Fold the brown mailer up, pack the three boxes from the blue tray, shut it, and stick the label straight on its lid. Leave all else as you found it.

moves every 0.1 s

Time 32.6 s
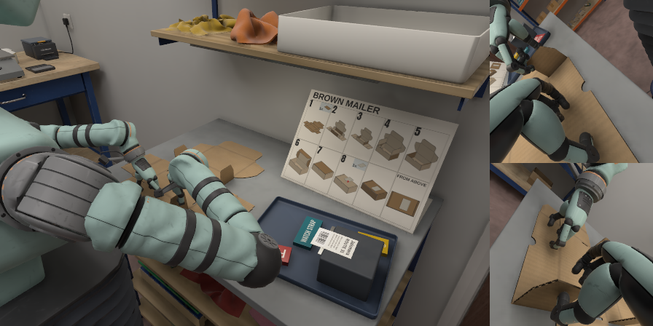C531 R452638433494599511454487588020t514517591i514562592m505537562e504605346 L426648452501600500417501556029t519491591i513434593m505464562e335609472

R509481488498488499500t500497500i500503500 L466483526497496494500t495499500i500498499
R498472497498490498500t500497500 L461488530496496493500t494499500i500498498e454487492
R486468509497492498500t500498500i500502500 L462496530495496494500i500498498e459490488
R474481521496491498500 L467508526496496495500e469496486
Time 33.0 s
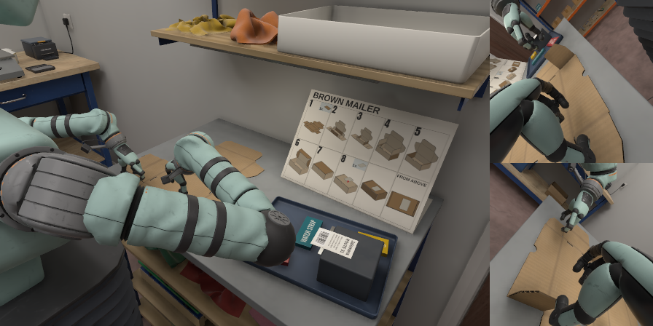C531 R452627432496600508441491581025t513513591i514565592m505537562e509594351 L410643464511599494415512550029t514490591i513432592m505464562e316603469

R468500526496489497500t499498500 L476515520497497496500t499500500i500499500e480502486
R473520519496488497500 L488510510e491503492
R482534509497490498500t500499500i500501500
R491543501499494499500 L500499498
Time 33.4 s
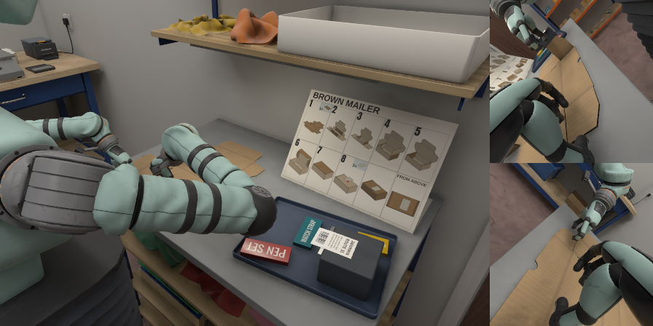C531 R440635440499600501429499570027t513512591i513566591m505537562e502597366 L404648470515599492414517548030t513490591i513431591m505464562e310603465

R498540497500497499500
R500523497
hold
hold
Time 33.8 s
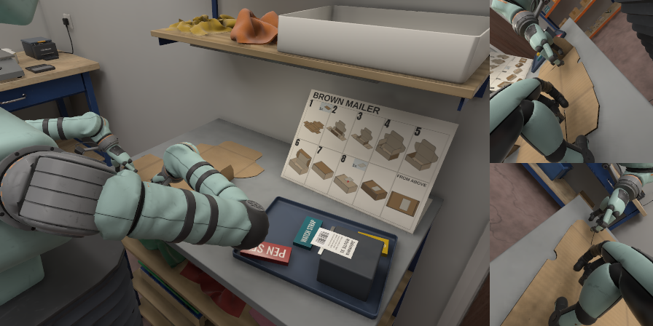C531 R440646440500600500427500568028t513512591i513567591m505537562e499603365 L404648470514599492414516548030t513490591i513431591m505464562e310603465

hold
hold
hold
L500498498
R500498498 L501498497
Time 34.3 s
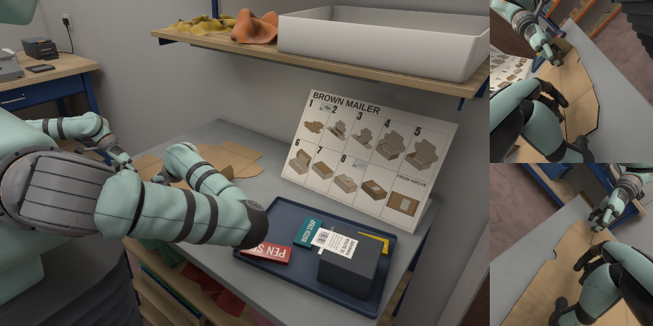C531 R440646440500600501427499568028t513512591i513567591m505537562e499603365 L404648469514599492414516548030t513490591i513431591m505464562e310603465

L501499498
hold
hold
R501507499
R501514500
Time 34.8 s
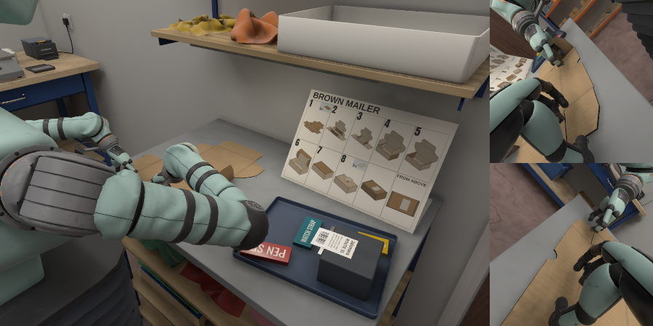C531 R440646440500600501427499568028t513512591i513567591m505537562e499604365 L404648469514599492414516548030t513490591i513431591m505464562e310603465

R500512500 L500501499
R500508499 L500503499
R500506498 L500504499500500499500
R500508498 L500504499
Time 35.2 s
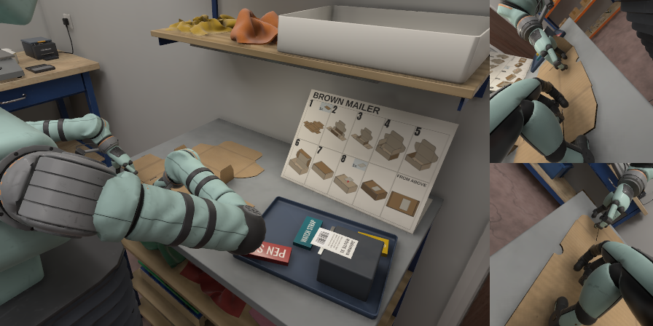C531 R440651440500600501427499568028t513512590i513567591m505537562e498606364 L404649469515599492414517548030t513490591i513431591m505464562e310604464

R500509499t500499500 L502502499
L504500498
Ri499500501 L505499497
L504499497
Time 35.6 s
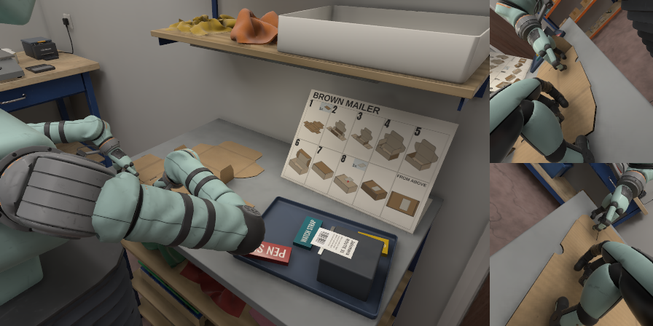C531 R440651440500600501427500568028t513512590i513567591m505537562e498606364 L406650468515599492414517548030t513490591i513431591m505464562e311605464

L504499497
L505498497
Rt501499501 L505496497
Rt501499501 L504493496
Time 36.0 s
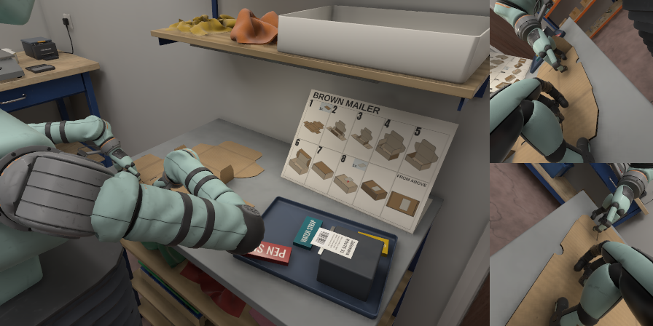C531 R440651440500600501427500568028t513511590i513567591m505537562e498605365 L407650468515599492414517548033t513493592i513431591m505464562e312605465

L504491496501500502500
L505490496503500505500t500496498
L506490495503500507500t500495498
Ri499501502 L507490495504500507500
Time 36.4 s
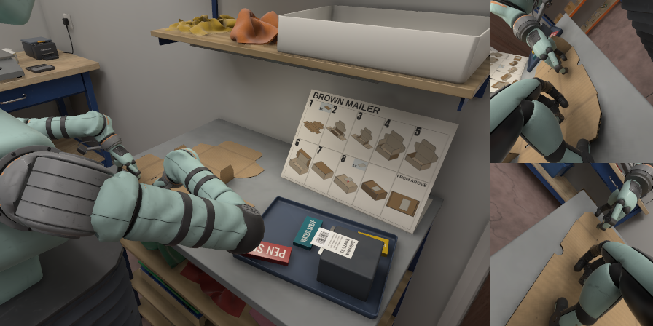C531 R440651440501600500427500568028t513511591i513566591m505537562e498605365 L407646467508600496413509549033t512493592i513431591m505464562e314602468

L508490494504499508500t500494498
Ri499502502 L509490493504499508500t500494497
L510491493504500508500t501493497
L511493492505500509500
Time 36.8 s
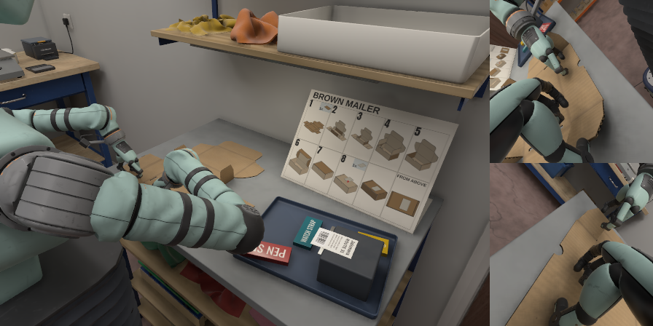C531 R440651440500600501427500568028t513511591i513566591m505537562e498605364 L409642466496600503413495548032t513492591i513431591m505464562e320598474

L512494491503500506500t500493497
Ri499503502 L513494490
L512495490497500496500
L512497491494499490500
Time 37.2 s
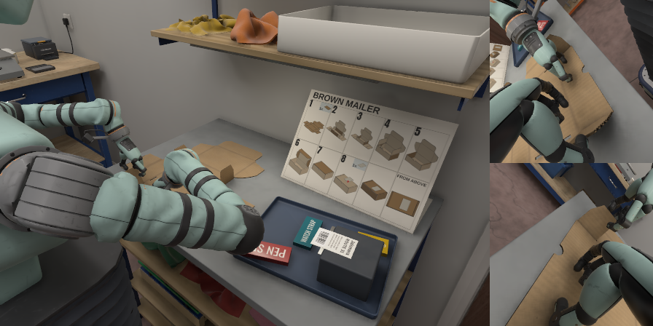C531 R440651440500600501427500568028t513511591i513566591m505537562e498606364 L412638463491599506413489548029t513489590i513431591m505464562e325596477

L511499491492498487500
L510502492492497486500t499499499
Ri499503502 L510504494493493486500t499502500
L510506496495490489500t500502501i500503500
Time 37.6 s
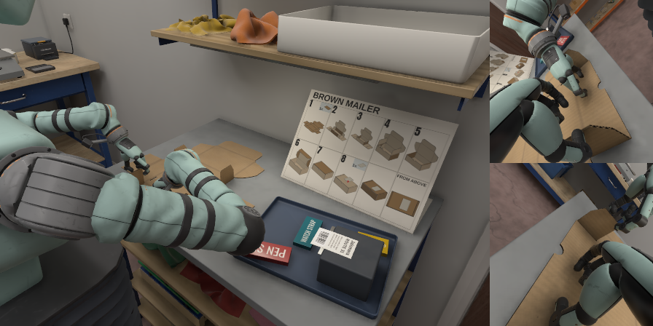C531 R440651440500600501427499568028t513512591i513567591m505537562e498606364 L417636459509600496411510544023t513483588i513431591m505464562e321602472

L508512500498488496500t500503502
Rt502499500 L507513502500486501500t500498501i500505499m500500498e502515491
L506512499501486502500m500500497e503516490
Rt502498500 L505509496501487501500t500497500i500503499
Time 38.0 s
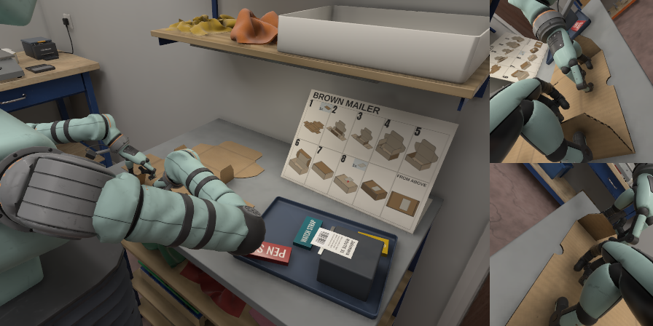C531 R440651440500600501427499568028t513512590i513567591m505537562e498606364 L421641459514599497404514524023t512485590i513436591m505463561e321609468

L504510496500486500500t501497500i500502500m500500498
L504512496500486500500t501497500i500502500m500500499
L503511496500487500500i500502500
L503510496500489499500t501497500i500503500
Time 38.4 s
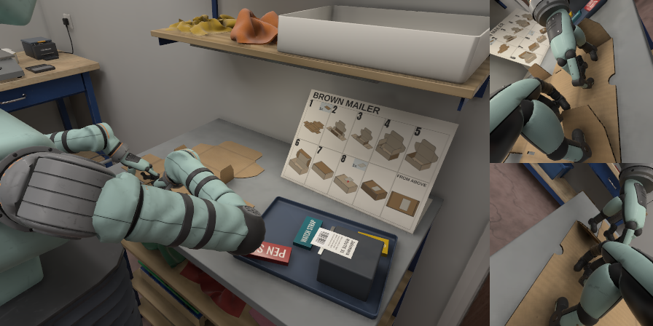C531 R440651440500600501427499568028t513512590i513567591m505537562e498606364 L423646457513599499401513506019t513482590i514438591m505463559e322616462

L502510497500492500500t501496500i500504500
Rt502498501 L502510498501495500500t501496500i500505499m500500499
Ri499504502 L502508499501497500500t502497501i500504499
L501502500500500500500
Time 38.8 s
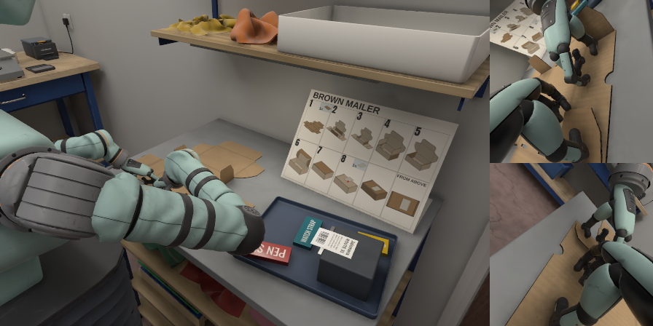C531 R440651440500600501427499568028t513512590i513567591m505537562e498606364 L423650456513599501401513495017t511480588i514437593m505463558e323620458

L501490502500506499500
L499479503500512498500t503498501i501504497m500500501
L493478507500515499500t501500501i500502499m500500502
R501507498 L487480511500516500500t501503501i500498500m500500503
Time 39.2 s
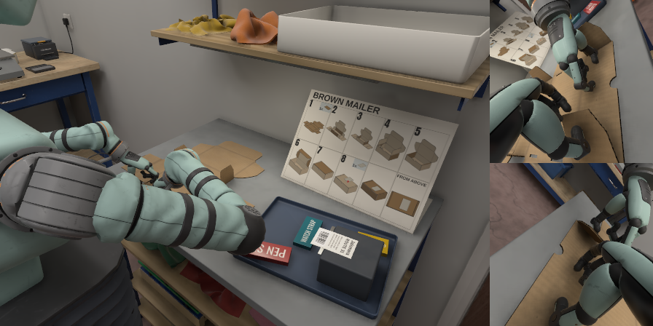C531 R440651440500600501427499568028t513512591i513567591m505537562e498606365 L423644457513599500401513507014t514478589i514441591m505463558e322612465

R501497498 L480479516499514499500t500505501i499496501m500500504e481470514
R503486501 L473478521499511499500t500505501e475470508
R514481512501501502500i500501500 L471481526499510499500t499505500i499497500
R526482522503502503500t499501499i500501500 L473486529499510499500i500498500
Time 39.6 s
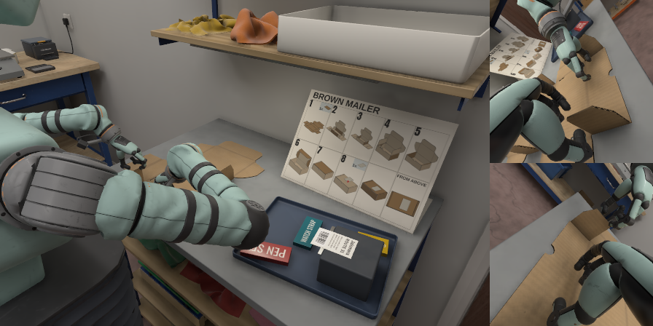C531 R442647441499600501427499568031t515510591i512570593m505537562e500603365 L414636465514599496405514526020t514483591i514438591m505463562e312599469

R533485525504503503500t499504499i501497499m500500499 L476492533500510499500t500503500i500497500
R537487521503503503500t498502499i500499500m500500501 L481497536500510499500t500503500
R540490507503503503500t499505499i501495499m500500499 L489503538499510499500i500497500
R541493491504503503500t499498500i500499499m500500501e509501476 L495508538500509500500t499502500
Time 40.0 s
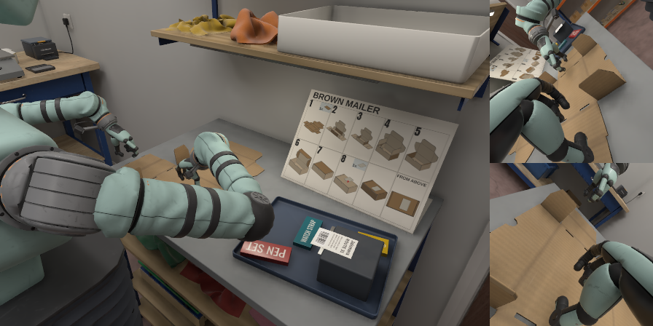C531 R457641451495600505430493571028t513513590i513569593m505537562e503599364 L404634481515599493410517540025t513487590i514435591m505463563e310594471

R541495479504503503500i500500499 L498511538500506500500t499502500i499498500
R539496474503503503500 L499514537501503500500t499503500i499497500
R537497473503502503500 L500522529
R537498473503502502500t500499500 L500528519501500501500t500502500
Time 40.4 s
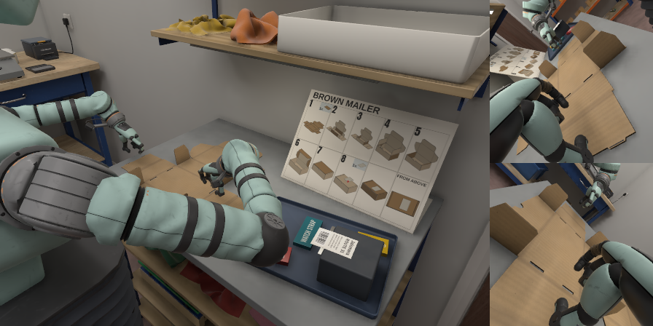C531 R474639443490599511434485573029t513511590i513568592m505537562e507598349 L403640497516598491414518548029t512489591i513432591m505463563e319598473

R537500473 L500519509
R535505473 L500506502
R529515476
R521522482
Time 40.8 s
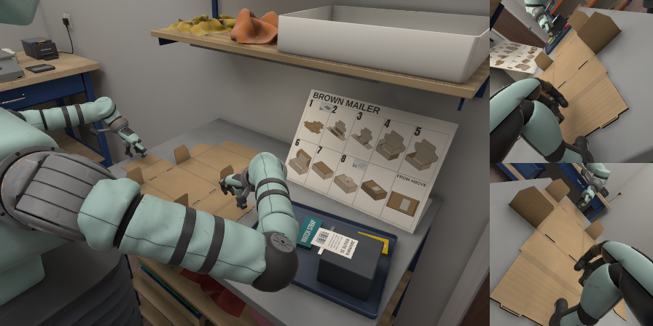C531 R491642430489598513435483574030t513510591i513568592m505537562e509598337 L403647501515598492414517548031t512490591i513431591m505463563e322600473

R510516490
R503505497500500500500
hold
hold
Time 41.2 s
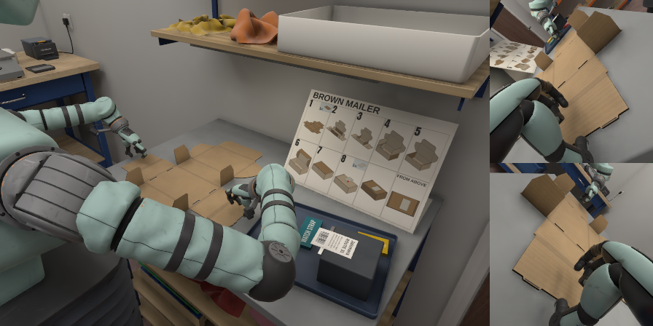C531 R494647428489598513435483574030t513510591i513568592m505537562e508600335 L403647501515599492414517548031t512490591i513431591m505463563e322600473

hold
hold
R499499499
L499498500
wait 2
L500499499
hold
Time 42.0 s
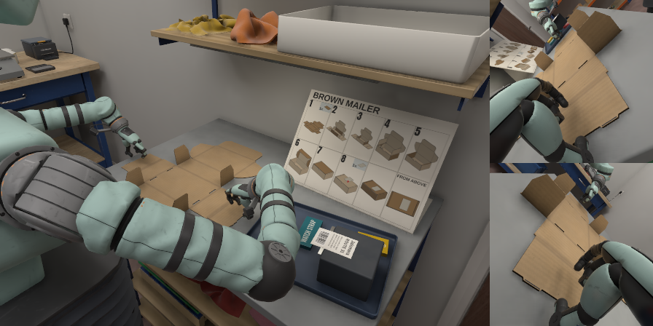C531 R494647428489598513435483574030t513510591i513568592m505537562e508600335 L403647502515599492414517548031t512490591i513431591m505463563e322600473

R499500499 L500500499
R498503500 L500503499
R499506500 L501506498
R499506499 L501506498
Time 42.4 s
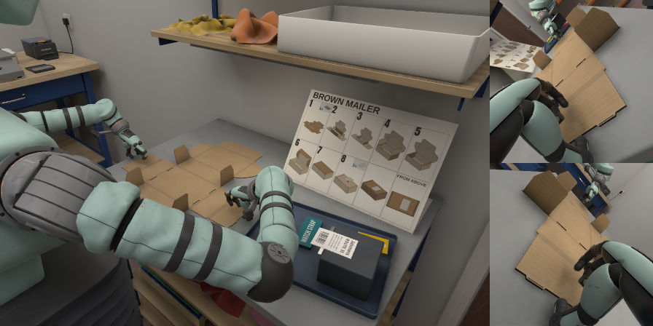C531 R494649428489598513435483574030t513510591i513568592m505537562e507601335 L404649501515599492414517548031t512490591i513431591m505463563e322601473

R498504499 L501504498
R496501501 L502501497
R495499503 L503499496
R495498503 L504498496
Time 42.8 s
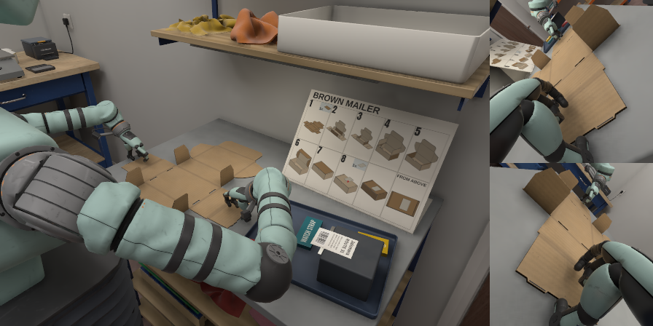C531 R492650429489598513435483574030t513510591i513568592m505537562e507602336 L405650500515599492414517548031t512490591i513431591m505463563e323602473

R496498502 L504499496
R496499502 L504499495
R496497502 L503497496
R496495502 L503494496t501498500
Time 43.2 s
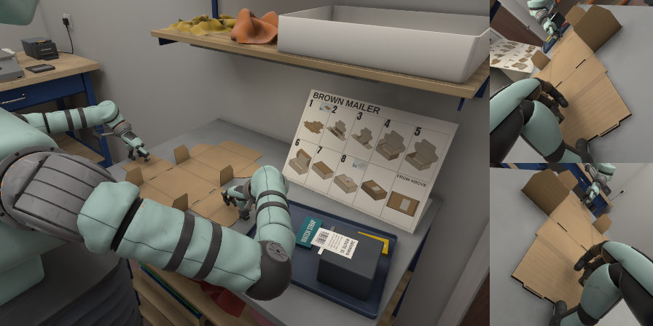C531 R491650430489599513435483574032t512508591i513568592m505537562e507602337 L406650499515599492414517548033t512493591i513431591m505463563e323602473

R496492502499500500500 L503491497500500501500
R496490502497500498500t501503499 L503490496502500503500
R495489503495500496500t501504499 L504489495503500505500t501495498
R494488503494500495500t501505499 L505488495504500507500
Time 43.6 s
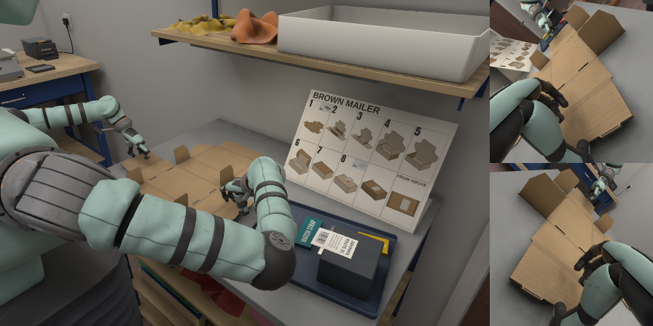C531 R491646431494600507434490575033t512507592i513568592m505537562e508598339 L407646499509600496413510548034t512493592i513431591m505463563e323599474

R493488504494501495500t501506498 L507489494504500508500t501494497
R492490505493501494500 L508490493504500508500t501494497
R491490507493500494500t502507497 L509491492504500508500t501493497
R490491508492500494500 L510492491504500508500
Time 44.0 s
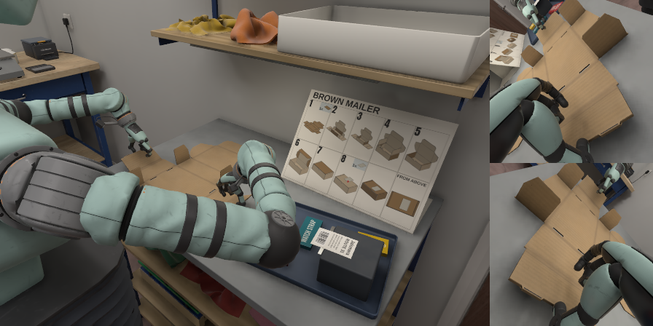C531 R489641432504600496434505575033t512507592i513568592m505537562e511592345 L409641497495600503413494549033t512492591i513431591m505463563e326594478

R489492508494500495500t502508497 L511492490503500506500
R488493508498500499500t502507497 L511493490t502493497
R488495508503500503500t501507497 L511495491498500497500
R489496508508500507500 L510496491494500491500
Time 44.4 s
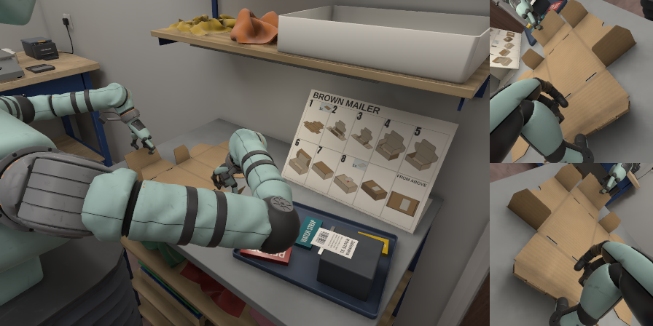C531 R485637435505600496434506575028t513513590i513568592m505537562e511589350 L412637494495600504413493549028t513487590i513431591m505463563e329591480

R490497506510500510500 L508497492492500487500
R492499506512500511500t501501499 L507499493492500486500t501499499
R494499504513500512500t501498500 L505500495491500486500t501502500
R496500502512500512500t501496501 L503500496491500485500t500504500
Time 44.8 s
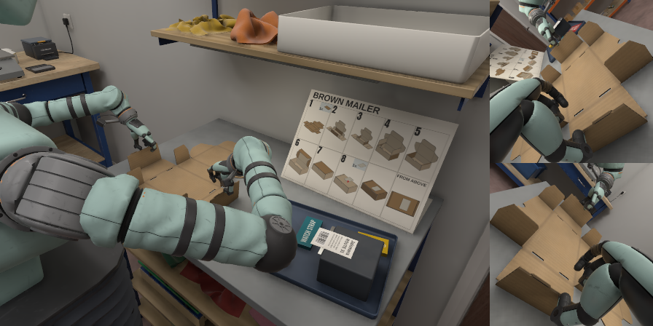C531 R482634438489598513435483574024t513516589i513568592m505537562e509595345 L416634492515599492414517548024t514484589i513431591m505463563e326596477

R498501500512500511500t501495501 L501501497492500485500t500505501
R500503499513500511500t501494501 L499503499492500485500t500506501
R504507496509499507500t501494501 L496507504494501491500t500506501
R510513493500498501500t501494501 L491512509499503500500t501507501
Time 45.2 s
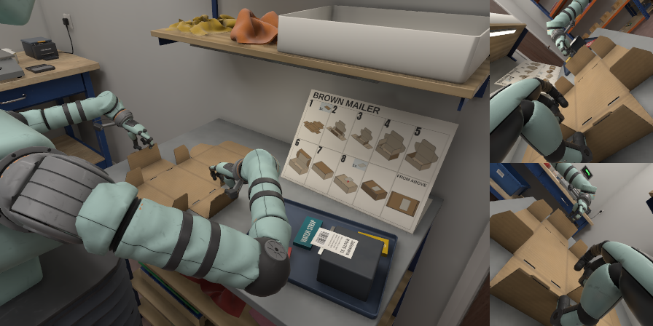C531 R483634437478594526437466570026t512514589i513568592m505537562e507601339 L415633492530594484418534547026t513486590i513431591m505463563e324602473

R513518493495497497500t502493501 L490518511502503505500
R512522494493498495500t502493501 L492522511503502507500t501507501
R509525496493499495500 L494526509503501508500t501506500
R507526498494500496500 L496527506503501508500t502503500
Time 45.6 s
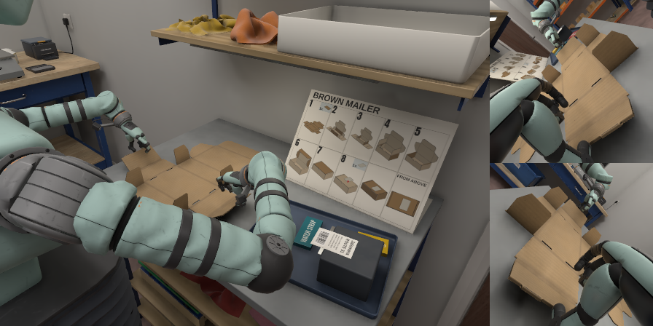C531 R489641433487598515433480571037t513503591i513568592m505537562e508599339 L409640497518598490416520550037t513497591i513431591m505463563e325599475

R503520499496500497500 L499521503502500505500t501498499
R499509500t500505499 L501509499t500495499
R496501500500500501500t500507499 L501502497t499493499
Rt499508498 L501500496t499491498
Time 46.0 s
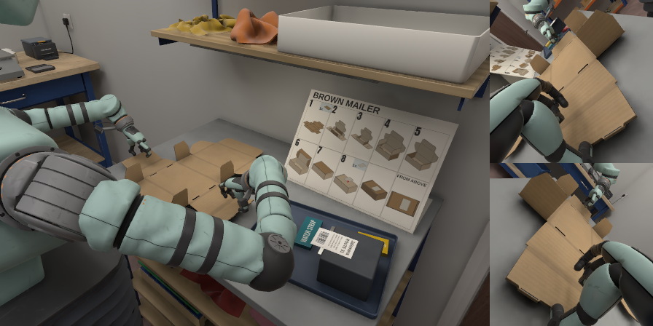C531 R490644432489599512433483572036t514504592i513568592m505537562e508600340 L408644498514599492415517551036t513496592i513431591m505463563e325600475

Rt500509498 Lt500491498
Rt499508498 Lt500492498
Rt499506498
hold
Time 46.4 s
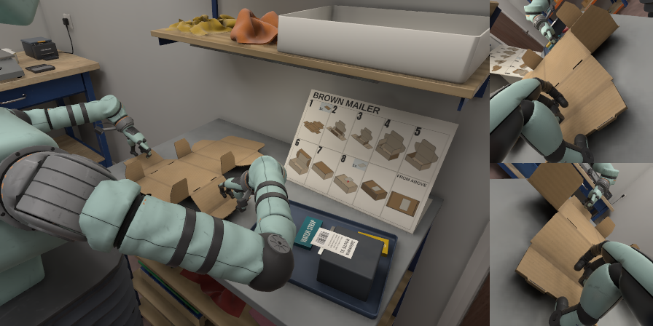C531 R489645432488599512433483572028t513512590i513568592m505537562e508600340 L409644498515599491415517551029t513488590i513431591m505463563e325600474

hold
Rt500500499
Lt500500499
R501499499t500499500 L499499500
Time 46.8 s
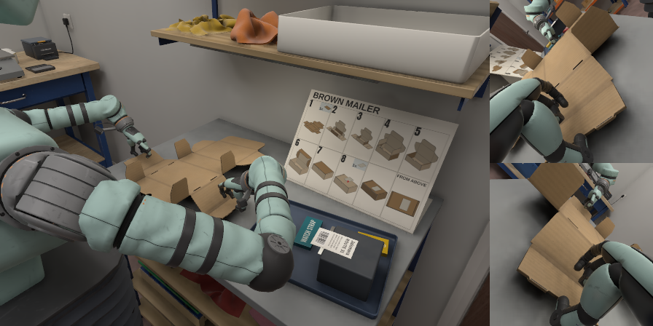C531 R489645432488598512433483572027t513513590i513568592m505537562e507600340 L409644498515598491415517551028t513488590i513431591m505463563e325600474

R504496496t500498500 L496496502t500501500
R506493493 L493493505
R506492493t500498500 L492492505t500502500
R505492495 L494492503t500502500
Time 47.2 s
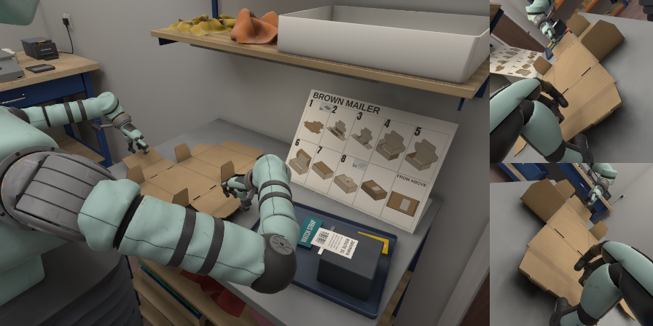C531 R492642430488598513433483572029t513511590i513568592m505537562e508598338 L406642500515598491415517550029t513489590i513431591m505463563e324599475

hold
Rt500499500 L499498500t500501500
R500499499
hold
L499498499t500501501i500500501
Lt501503505i500496506m500500506
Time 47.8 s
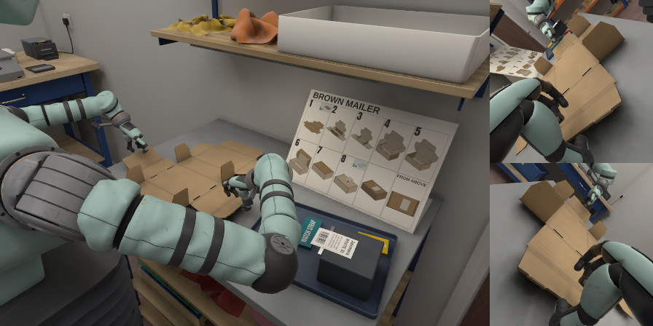C531 R493642430488598513433483572030t513510591i513568592m505537562e509598337 L406641501515598491415517550030t513490591i513431591m505463563e323598475

Lt501509511i502489512m499493524
Lt501515512i502483511m498469539
Lt499516508i504486507m498450535
Lt500512503i504494503m499453520
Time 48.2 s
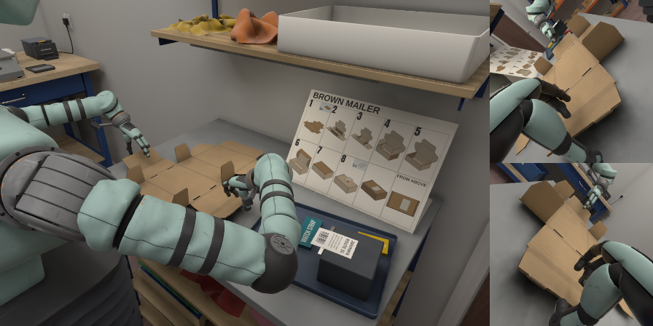C531 R493642430488598513433483572030t513510591i513568592m505537562e509598337 L406641501515598491415517550073t513506604i515412604m503429604e323598475

Lt499507500i503498501m500476505
Li502499500m500489500
hold
Rt500500501i500501501
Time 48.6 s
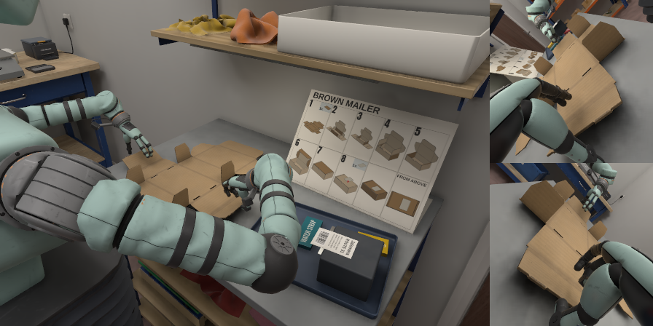C531 R493642430488598513433483572030t513510591i513568592m505537562e509598337 L406641501515598491415517550081t513510603i518412604m503412606e323598475

Rt501497505i500504506m500500506
Rt502491511i501512512m499507525
Rt500485512i504517511m498530539
Rt500484508i504513507m498550535
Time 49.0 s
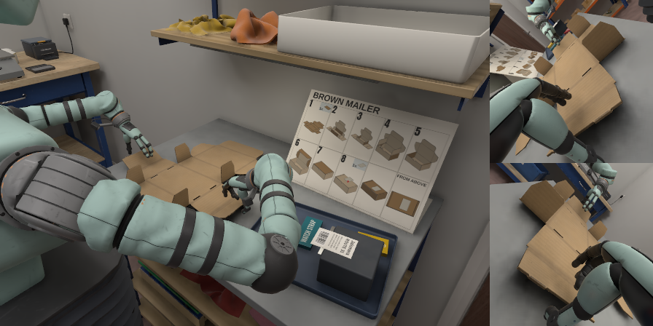C531 R493642430488598513433483572055t514499602i515584604m504550594e509598337 L406641501515598491415517550081t513511603i518411604m503411606e323598475

Rt500488503i504506502m499547519
Rt500494500i502502500m500524504
Rt499497500i501502500m500511500
hold
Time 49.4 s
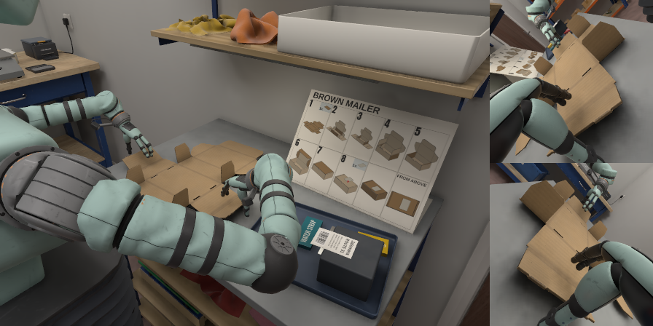C531 R492642430488598513433483572081t513490603i517589604m503587605e509598337 L406641501515598491415517550081t513511603i518411604m503411606e323598475

Rm500504500
hold
L503488496
L508472490501500500500i500501500
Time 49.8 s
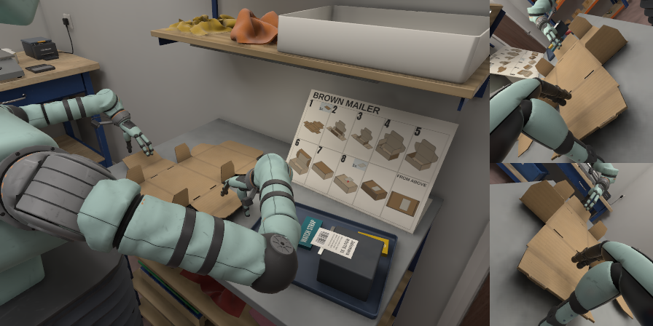C531 R492642430488598512433483572081t513490603i517589604m503589605e509598337 L407638500515599491415517550081t513511603i518411604m503411606e323597475

L517472481503501501500t500498501
L527484472505502501500t500490503i500506502m500504500
L533494467506502501500t500498501i500505501m500502500
L535498466506501501500t500495501i500508501m500505500
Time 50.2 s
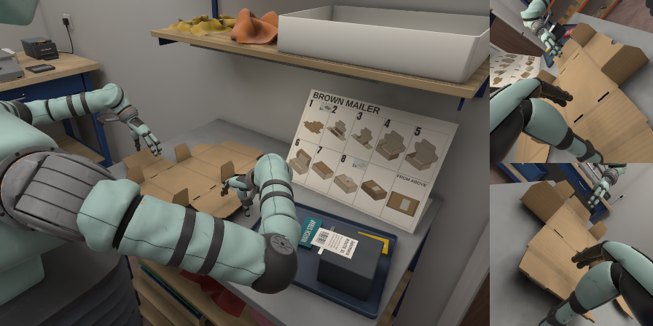C531 R493642430488598513433483572081t512490603i517589604m503589605e509598337 L419632488513599499416511553078t513506605i518416606m503413606e326595477

L535499466507501501500t500493500i500510500m500508500
L534500466507502501500t500489500m500511500
L532506466507502501500m500511500
Rt500502501i500498501m500499500 L530513466507502501500t500494499i500505499m500512500
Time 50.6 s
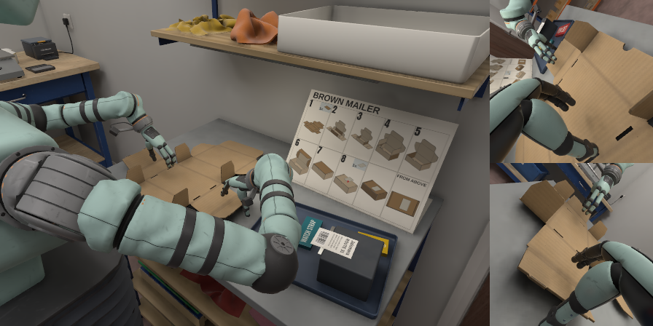C531 R493642430488598512433483572081t512490603i517589604m503589605e509598337 L434635473510599510417503556058t513495605i518425606m503425606e338598479

R500499501503498502500t500503501i500496501 L529518467505501500500t500492499i500509499m500512499
R500499504506495506500t500507502i500493502m500498500 L527521469504501500500t500490500i500510500m500507500e529522488
R500500505508494508500t500502501i500496501m500497500 L519521478t500496500i500504500m500505500e521520488
R500501506509494509500t500503500i500498500m500495500 L507517490t500496500i500504500m500503500
